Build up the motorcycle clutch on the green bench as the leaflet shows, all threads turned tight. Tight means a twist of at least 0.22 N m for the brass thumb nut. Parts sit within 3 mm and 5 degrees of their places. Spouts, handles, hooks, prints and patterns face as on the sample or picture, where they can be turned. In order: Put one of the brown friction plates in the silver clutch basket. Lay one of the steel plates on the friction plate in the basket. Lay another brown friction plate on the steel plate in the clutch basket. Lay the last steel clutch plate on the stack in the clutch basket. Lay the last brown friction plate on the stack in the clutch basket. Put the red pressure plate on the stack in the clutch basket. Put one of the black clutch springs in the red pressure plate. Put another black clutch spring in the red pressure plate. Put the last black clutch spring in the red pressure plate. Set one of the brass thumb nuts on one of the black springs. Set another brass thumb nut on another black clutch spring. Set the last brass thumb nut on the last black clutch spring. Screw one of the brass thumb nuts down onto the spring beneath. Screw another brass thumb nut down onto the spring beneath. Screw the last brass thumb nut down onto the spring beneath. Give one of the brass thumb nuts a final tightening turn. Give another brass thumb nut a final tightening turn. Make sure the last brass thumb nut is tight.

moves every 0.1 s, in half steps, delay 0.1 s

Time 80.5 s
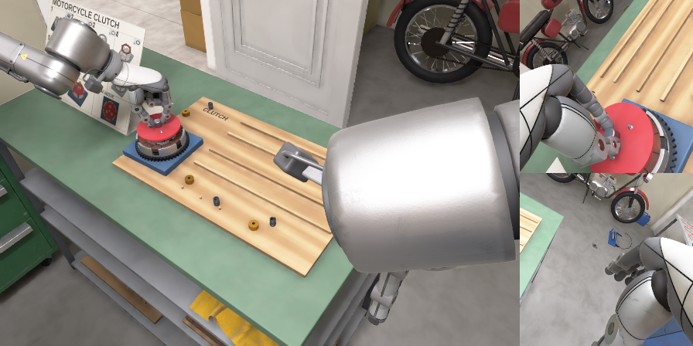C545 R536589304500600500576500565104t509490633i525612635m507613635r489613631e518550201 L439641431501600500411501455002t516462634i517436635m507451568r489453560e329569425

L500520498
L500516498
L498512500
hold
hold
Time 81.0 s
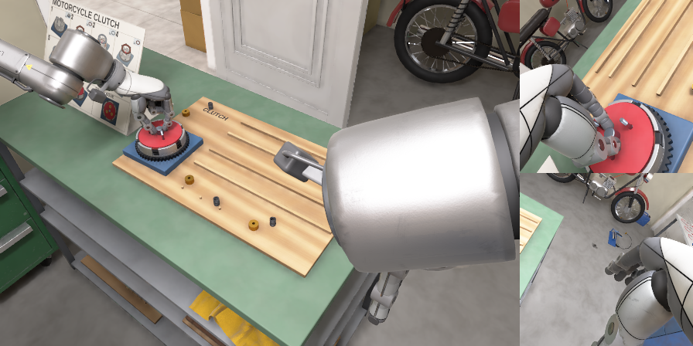C545 R536589304500600500576500565104t509490633i525612635m507613635r489613631e518550201 L439645432501600500411501455002t516462634i517436635m507451568r489453560e330572426

L498498498
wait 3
Lt501489497i501510497
Lt500501500i500501500
Li500499500
hold
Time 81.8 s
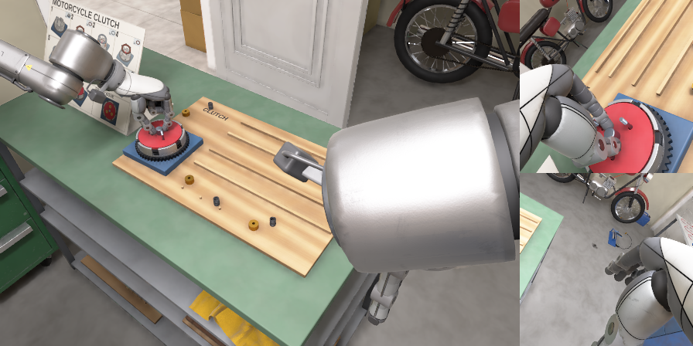C545 R536589304500600500576500565104t509490633i525612635m507613635r489613631e518550201 L439645431501600500411501455005t516464634i517435635m507451568r489453560e329572426

Lt500500499i500499500
Lt500501500
Lt500502500i500498500
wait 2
Lt500501500m500501505r500502505
L500490498t500501500m500501504r500503507
L500476498t500501500i499499500m500501508r500503507
L504460492500506500500t500502500i499499500m500500504r500501506
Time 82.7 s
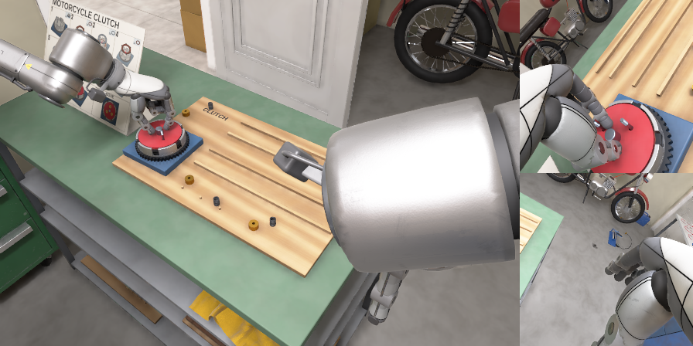C545 R536589304500600500576500565104t509490633i525612635m507613635r489613631e518550201 L439643431501600500411501455009t516467634i517432635m507452572r489456567e329570426

L510452482500514500500
L529458465500522500500m499500502r500500503
L547478441500530502500
L563498423500538502500m500500502
L572510415500542500500m500500502e580520522
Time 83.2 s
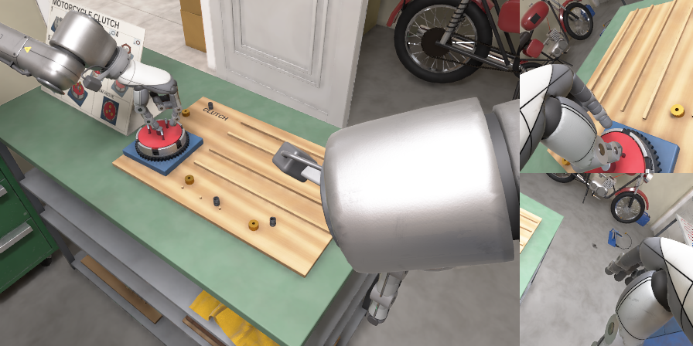C545 R536589304500600500576500565104t509490633i525612635m507613635r489613631e518550201 L449636419500600500403500477010t515468634i516431636m507453576r489456571e337569428

L570516413500542498500m500500502e586520518
L566516415500540500500m500500502
L561514423498538500500m500500502
L555516431498534498500m500500502
L549518441500530498500
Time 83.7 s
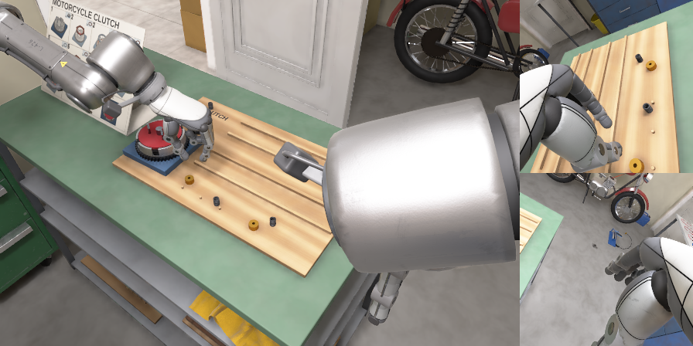C545 R537589304500600500576500565104t509490633i525612635m507613635r489613631e518551201 L466641398500600500401500513010t515468634i516431636m507453579r489456571e359574432

L541520447500526500500
L533522459500522500500
L523526468500520498500
L512528482498514498500
L502528492
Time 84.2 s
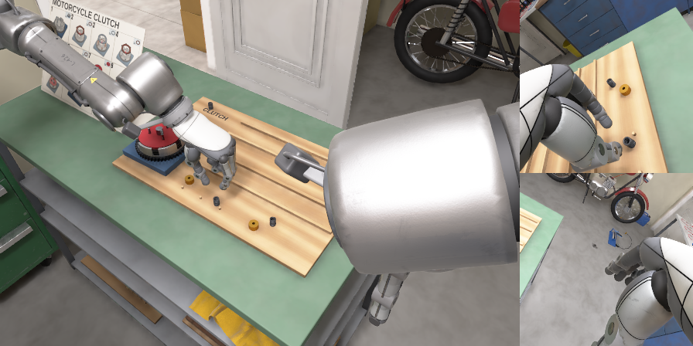C545 R537589304500600500576500565104t509490633i525612635m507613635r489613631e518551201 L475648388500600500405500533010t515468634i516431636m507453580r489456571e371579431

L498520498
hold
L498500500
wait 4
L498500502
hold
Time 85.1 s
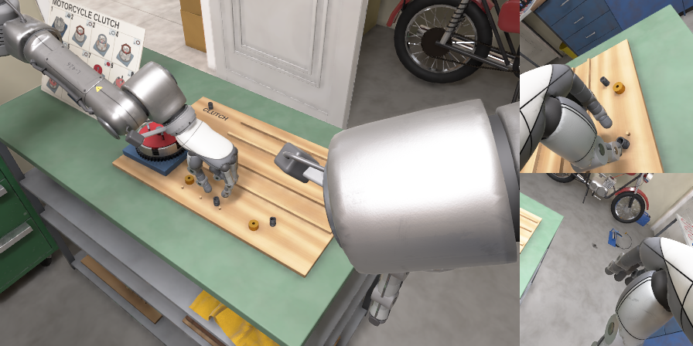C545 R537589304500600500576500565104t509490633i525612635m507613635r489613631e518551201 L475651388500600500406500533010t515468634i516431636m507453580r489456571e372582431

hold
hold
L496508498
L494518498
L496524498
L498522498e508512498
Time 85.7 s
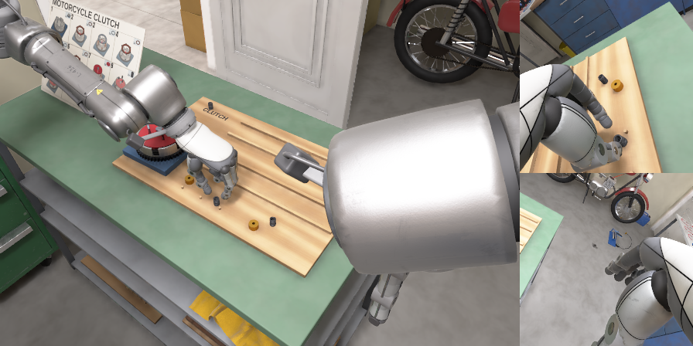C545 R537589304500600500576500565104t509490633i525612635m507613635r489613631e518551201 L474653388500600500406500533010t515468634i516431636m507453580r489456571e372584431

L498518498502500500500
L498512500
hold
hold
Lt500499500i500502500
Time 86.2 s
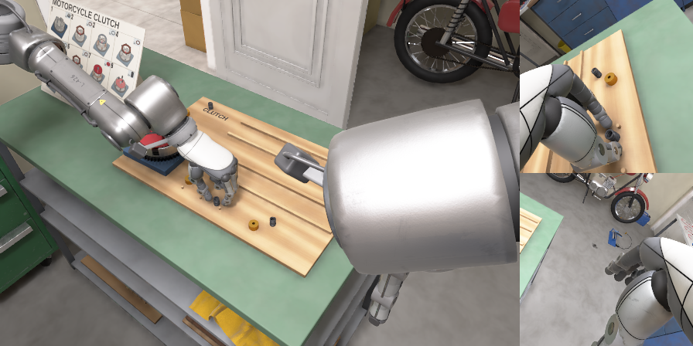C545 R537589304500600500576500565104t509490633i525612635m507613635r489613631e518550201 L474657388500600501406500533010t515468634i516431636m507453580r489456571e372586431

Lt501496500i501505500
L498500498i501505500
Lt501496500i501506500
Lt500497500i500505500
L498498500t500497500i500505500
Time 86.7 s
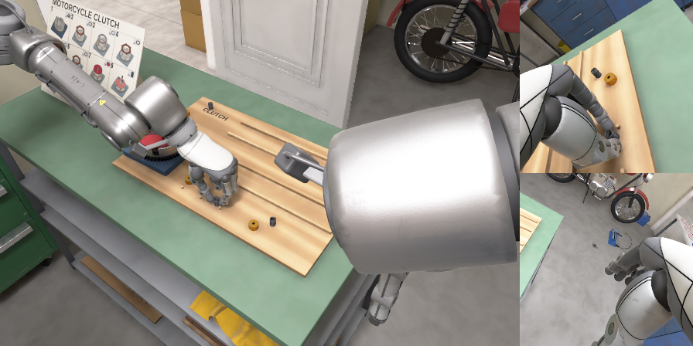C545 R537589304500600500576500565104t509490633i525612635m507613635r489613631e518550201 L474657388500600501406500533003t516464634i517437636m507453580r489456571e372586431

Lt499500500i500502499
Lt500496499i501505498m500500499r500500499
Lt501491497i502509496m500500496r500500497
Lt501488496i502510496
Lt501489497m500500497r500500497
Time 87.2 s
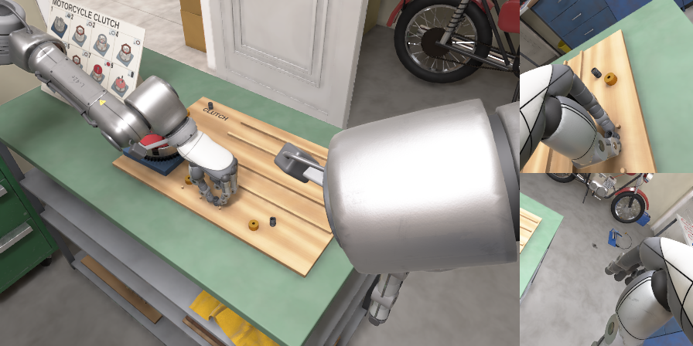C545 R537589304500600500576500565104t509490633i525612635m507613635r489613631e518550201 L474657388500600501406500533001t516463634i518439635m507453577r489456569e372586431

Lt500489497i501510497m500500497r500500497
Lt500490497m500500497r500500497
Lt500490497m500500497r500500497
Lt501490497m500500497r500499497
L498496500t501490497m500500497r500499497
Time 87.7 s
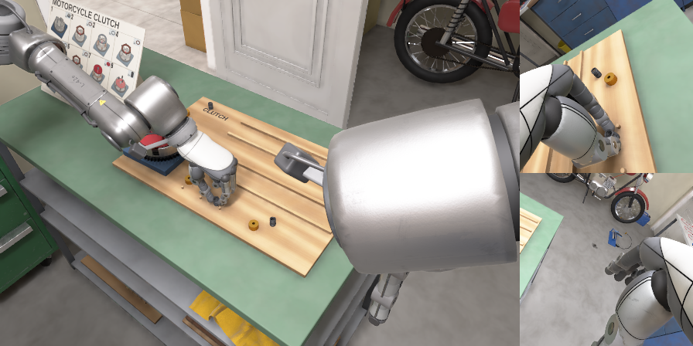C545 R537589304500600500576500565104t509490633i525612635m507613635r489613631e518550201 L474657388500600501406500533001t516463634i517439635m507452573r489456564e372586431

L498486500t501490497m500500497r500499497
L496472500t501490497m500500497
L492456508500502500500t501490497m500500497r500499498
L486444520500506500500t500490497m500499498
L469444543500508500500t500490497m500499498r500498499
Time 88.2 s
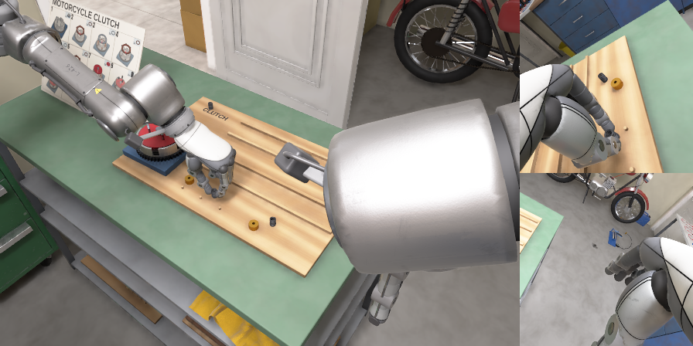C545 R537589304500600500576500565104t509490633i525612635m507613635r489613631e518550201 L473649390500600501406500535001t516463634i517439635m507452569r489455561e370578431

L455450565498510500500t500490497
L442458583498512500500t500490497
L434462595500512500500t500490497
L434464595500512502500t500490497
L438466591500512502500t500490497
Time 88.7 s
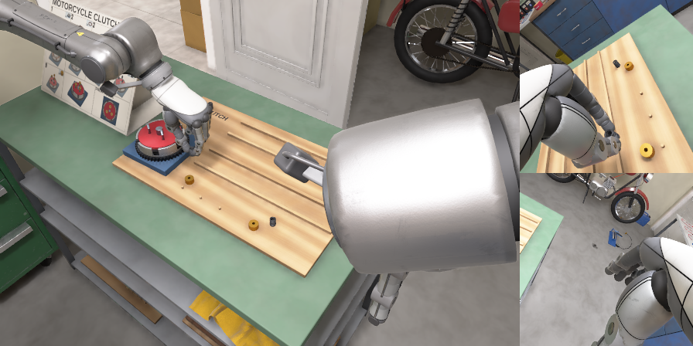C545 R536589304500600500576500565104t509490633i525612635m507613635r489613631e518550201 L458638412501600500410500544001t516463634i517439635m507451567r489453560e352565430

L444470581500512502500t500490497e460482491
L449476573500510502500t500490497
L455480565500510502500t500490497
L461486557500508502500t500490497
L467498547500506502500t500490497
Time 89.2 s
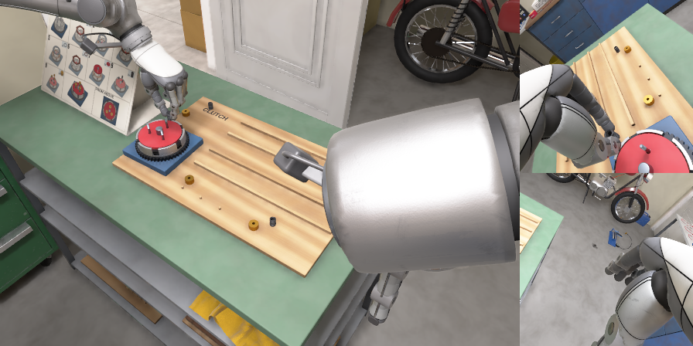C545 R536589304500600500576500565104t509490633i525612635m507613635r489613631e518550201 L446632431501600500415501552001t516463634i517439635m507451567r489453560e342563428

L473510535500506502500t500490497
L486518520t500490497
L496520506t500490497
L498514500502500500500t500490497
L498504498t500490497
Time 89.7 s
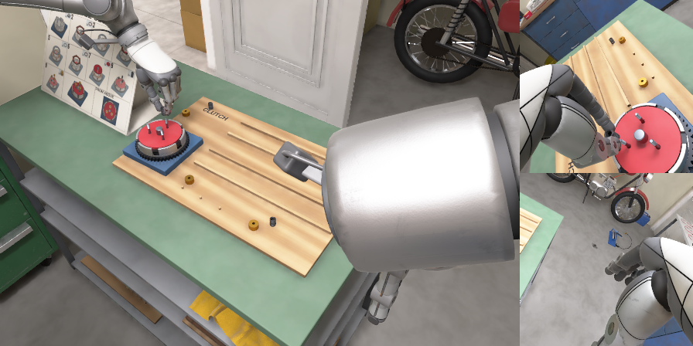C545 R537589304500600500576500565104t509490633i525612635m507613635r489613631e518550201 L443636437500600500416500555001t516463634i517439635m507451567r489453560e342565429

Lt500490497
Lt500490497
Lt500490497
Lt500490497
L500498498t500490497
Lt500490497
L500498498t500490497
Lt500490497
Lt500490497
Lt500490497
L498500498498500498500t500490497
L496506498496500496500t500490497
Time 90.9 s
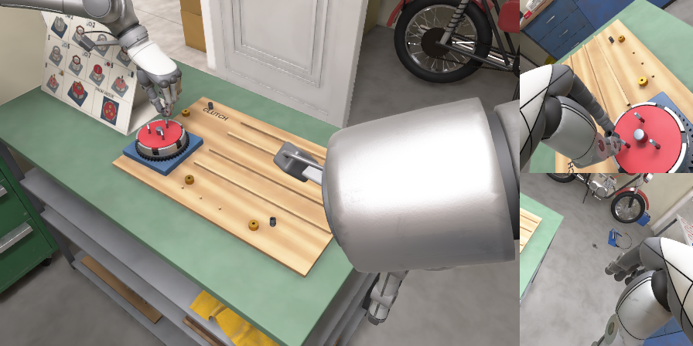C545 R536589304500600500576500565104t509490633i525612635m507613635r489613631e518550201 L443636436500600500416500555001t516463634i517439635m507451567r489453560e342565429

L496510498t500490497
L498508498t500490497
L498506498t499490497
L498508500t499490497
L498506500t499490497
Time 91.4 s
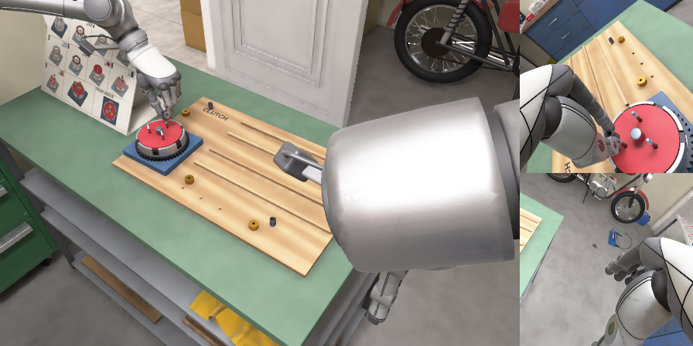C545 R536589304500600500576500565104t509490633i525612635m507613635r489613631e518550201 L442639436502600499416502555001t516463634i517439635m507451567r489453560e341567429

Lt499490497
Lt499490497
Lt499490497
L500498498t499490497
L500506498t499490497e508500502
L498518498t499490497e508502502
